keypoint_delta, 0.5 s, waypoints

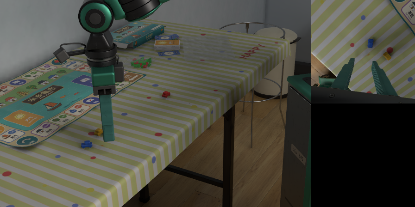R -132 565 1037, 0 100 1, -13 -1 99, 46. Camera 611, -2 44 90, 100 4 0

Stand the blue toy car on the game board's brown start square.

R461523507501500499499501499
